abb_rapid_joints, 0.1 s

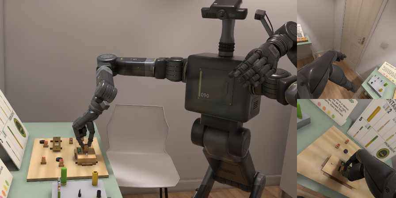R joints 89 70 -101 115 53 -76 92, 445 -363 853, -11 9 -99, 77 -63 -14, 3, tips 15 33 125, 16 57 126, 6 45 63, -10 43 56, -22 42 50. L joints 76 58 -27 125 64 -91 95, 468 226 1211, 43 -60 -68, -86 -50 -10, 96, tips 15 12 123, 21 -106 124, 4 -106 125, -13 -107 122, -28 -104 102. Torso joints 268. Camera 1345 562 1320, -80 -56 -21, -59 81 7
T_ROB_R: MoveAbsJ [89.4,69.9,-101.3,114.8,52.6,-76.3,92.3], vmax, fine, tool0;
T_ROB_R: g_MoveTo 3.0;
T_ROB_R: Set_thumb [15.3,33.1,124.7];
T_ROB_R: Set_index [15.8,57.0,126.4];
T_ROB_R: Set_middle [6.3,45.3,62.6];
T_ROB_R: Set_ring [-10.1,43.4,55.6];
T_ROB_R: Set_little [-22.1,42.1,50.5];
T_ROB_L: MoveAbsJ [75.5,57.9,-26.7,125.3,64.4,-90.9,94.7], vmax, fine, tool0;
T_ROB_L: g_MoveTo 96.0;
T_ROB_L: Set_thumb [15.0,12.0,123.1];
T_ROB_L: Set_index [21.1,-105.6,124.2];
T_ROB_L: Set_middle [4.0,-106.2,125.3];
T_ROB_L: Set_ring [-12.6,-106.9,121.5];
T_ROB_L: Set_little [-28.2,-104.4,102.2];
Set_torso [268.0];

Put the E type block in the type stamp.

T_ROB_R: MoveAbsJ [89.1,69.0,-101.5,114.6,51.7,-77.2,94.0], vmax, fine, tool0;
T_ROB_R: g_MoveTo 0.0;
T_ROB_R: Set_thumb [16.9,44.2,121.7];
T_ROB_R: Set_index [17.1,46.0,122.2];
T_ROB_R: Set_middle [6.2,45.2,62.4];
T_ROB_R: Set_ring [-10.2,43.6,55.4];
T_ROB_R: Set_little [-21.8,42.1,50.4];
